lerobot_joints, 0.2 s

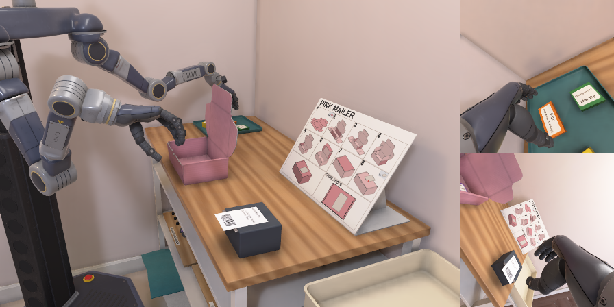R joints 7 31 15 109 39 -91 -64, 551 -216 1108, 57 0 -82, 53 76 37, 47, tips 15 16 124, 21 78 126, 4 78 126, -13 78 122, -28 81 109. L joints 60 58 0 38 5 -59 -8, 438 756 936, 0 0 -100, -61 -79 0, 94, tips 15 8 124, 21 -101 125, 4 -101 125, -12 -101 122, -27 -98 106. Torso joints 650. Base. Camera 895 -950 1419, -23 90 -38, 97 25 0
{"right_j1.pos": 7.1, "right_j2.pos": 31.4, "right_j3.pos": 14.9, "right_j4.pos": 108.6, "right_j5.pos": 39.4, "right_j6.pos": -90.9, "right_j7.pos": -63.8, "right_grip.pos": 49, "right_thumb_x.pos": 14.6, "right_thumb_y.pos": 16.1, "right_thumb_z.pos": 124.4, "right_index_x.pos": 20.6, "right_index_y.pos": 78.0, "right_index_z.pos": 125.9, "right_middle_x.pos": 3.5, "right_middle_y.pos": 77.7, "right_middle_z.pos": 125.6, "right_ring_x.pos": -12.5, "right_ring_y.pos": 78.3, "right_ring_z.pos": 121.6, "right_little_x.pos": -27.6, "right_little_y.pos": 80.5, "right_little_z.pos": 109.0, "left_j1.pos": 59.5, "left_j2.pos": 57.8, "left_j3.pos": -0.2, "left_j4.pos": 38.1, "left_j5.pos": 5.4, "left_j6.pos": -59.3, "left_j7.pos": -8.5, "left_grip.pos": 98, "left_thumb_x.pos": 14.8, "left_thumb_y.pos": 7.6, "left_thumb_z.pos": 124.0, "left_index_x.pos": 21.3, "left_index_y.pos": -101.3, "left_index_z.pos": 125.3, "left_middle_x.pos": 4.1, "left_middle_y.pos": -100.8, "left_middle_z.pos": 125.2, "left_ring_x.pos": -12.5, "left_ring_y.pos": -101.3, "left_ring_z.pos": 121.5, "left_little_x.pos": -27.1, "left_little_y.pos": -97.9, "left_little_z.pos": 105.6, "t1.pos": 650.4, "forward.pos": 0.0, "left.pos": 0.0, "turn_left.pos": 0.0}

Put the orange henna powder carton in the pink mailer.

{"right_j1.pos": 7.1, "right_j2.pos": 31.4, "right_j3.pos": 14.9, "right_j4.pos": 108.6, "right_j5.pos": 39.4, "right_j6.pos": -90.9, "right_j7.pos": -63.8, "right_grip.pos": 49, "right_thumb_x.pos": 14.6, "right_thumb_y.pos": 16.2, "right_thumb_z.pos": 124.4, "right_index_x.pos": 20.5, "right_index_y.pos": 78.2, "right_index_z.pos": 125.9, "right_middle_x.pos": 3.6, "right_middle_y.pos": 77.8, "right_middle_z.pos": 125.5, "right_ring_x.pos": -12.5, "right_ring_y.pos": 78.4, "right_ring_z.pos": 121.5, "right_little_x.pos": -27.6, "right_little_y.pos": 80.3, "right_little_z.pos": 108.8, "left_j1.pos": 59.6, "left_j2.pos": 57.0, "left_j3.pos": 0.1, "left_j4.pos": 33.6, "left_j5.pos": 6.4, "left_j6.pos": -54.3, "left_j7.pos": -10.6, "left_grip.pos": 100, "left_thumb_x.pos": 14.9, "left_thumb_y.pos": 9.8, "left_thumb_z.pos": 124.0, "left_index_x.pos": 21.3, "left_index_y.pos": -103.3, "left_index_z.pos": 125.3, "left_middle_x.pos": 4.1, "left_middle_y.pos": -104.3, "left_middle_z.pos": 125.2, "left_ring_x.pos": -12.5, "left_ring_y.pos": -104.5, "left_ring_z.pos": 121.5, "left_little_x.pos": -28.0, "left_little_y.pos": -103.1, "left_little_z.pos": 103.0, "t1.pos": 650.4, "forward.pos": 0.0, "left.pos": -0.1, "turn_left.pos": 0.0}
